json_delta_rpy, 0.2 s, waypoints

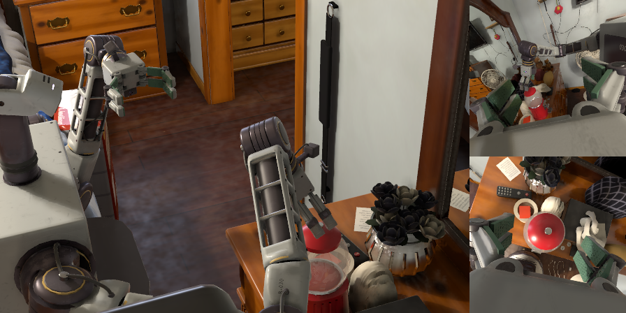R 569 -59 302, 44 1 -90, 4 -100 1, 112. L 310 229 478, 22 -97 -7, -98 -22 -1, 112. Camera 48 -1205 1319, 25 78 -57, 95 -32 -4

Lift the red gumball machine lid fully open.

{"right": {"position": {"x": 9.1, "y": 1.4, "z": -18.4}, "rotation": {"roll": 0.0, "pitch": 1.9, "yaw": -2.0}}, "left": {"position": {"x": -0.5, "y": 0.3, "z": 0.5}, "rotation": {"roll": 0.0, "pitch": -0.1, "yaw": 0.0}}}
